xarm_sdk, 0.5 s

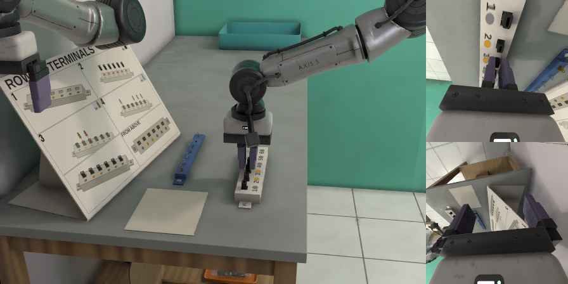R 507 -246 265, 0 0 -100, 0 -100 0, 94. L 246 99 49, 0 0 -100, 0 -100 0, 11. Camera 1155 193 519, -89 -16 -42, -17 99 -2
right.set_servo_cartesian([506.5, -245.8, 264.8, -180.0, 0.0, 0.0])
right.set_gripper_position(850)
left.set_servo_cartesian([245.8, 98.8, 48.7, -179.9, 0.0, -0.1])
left.set_gripper_position(98)

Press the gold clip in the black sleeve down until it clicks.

left.set_servo_cartesian([245.4, 93.5, 52.9, -179.9, 0.0, -0.1])
left.set_gripper_position(110)
